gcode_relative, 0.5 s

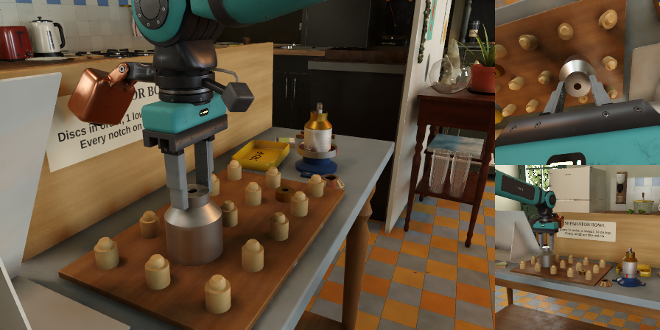R 507 -172 99, 0 0 -100, 26 96 0, 44. Camera 334 259 306, 21 -91 -35, -98 -22 -1

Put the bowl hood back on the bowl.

G91 G1 X-1.5 Y-5.3 Z53.2 A0.0 B0.0 C0.0 S34.0
